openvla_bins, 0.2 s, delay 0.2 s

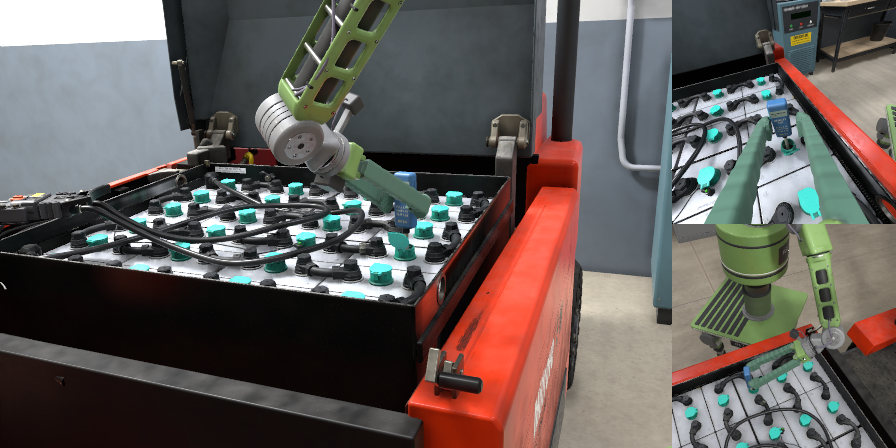R 115 -39 1153, 56 29 78, 77 15 -61, 50. Camera 449, -5 -95 -30

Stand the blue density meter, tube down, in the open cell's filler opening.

112 115 105 128 128 128 162
